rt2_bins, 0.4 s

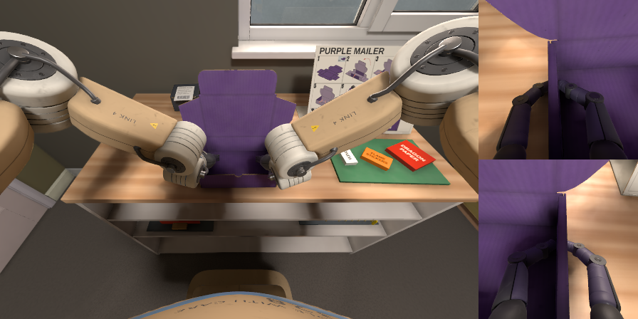R 496 -107 19, 73 -1 -68, 0 -100 1, 6, tips 0 -10 143, 0 13 145. L 502 113 21, 74 -1 -67, -2 -100 -1, 4, tips 0 7 145, 0 -13 147. Base. Head 0 50. Camera 107 1 473, 64 0 -77, 0 -100 0

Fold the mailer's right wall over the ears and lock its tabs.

0 130 128 135 128 128 128 236 128 125 128 128 138 131 128 130 132 128 128 131 243 128 138 132 128 105 139 128 128 128 128 128
